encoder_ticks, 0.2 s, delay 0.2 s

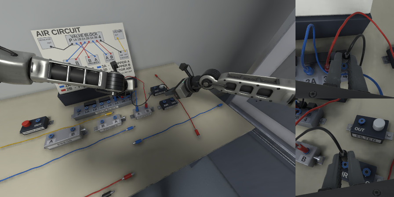R joints 78 48 -95 98 -97 32 -4, 540 -105 100, 43 57 -70, 80 -60 0, 12. L joints 97 30 -117 103 -141 62 99, 567 119 109, 71 3 -70, 5 -100 0, 12. Torso joints 450. Base. Head 0 45. Camera 121 0 475, 71 0 -71, 0 -100 0
2941,2596,969,3162,944,2412,2007,12,3148,2385,713,3217,449,2754,3169,12,450,0,0,2048,2049,2560

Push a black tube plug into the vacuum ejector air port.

2931,2597,964,3171,920,2401,2025,0,3130,2369,714,3201,438,2759,3182,0,449,0,0,2048,2049,2560
